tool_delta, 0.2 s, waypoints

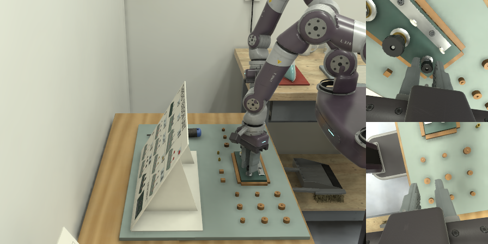R 271 629 1426, 0 93 -36, -100 0 1, 27. L 211 722 1157, -1 100 0, 57 1 -82, 24. Base. Camera 781, 0 44 90, 100 0 0

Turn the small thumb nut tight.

R500500500 L501500501500500444500 B500500500
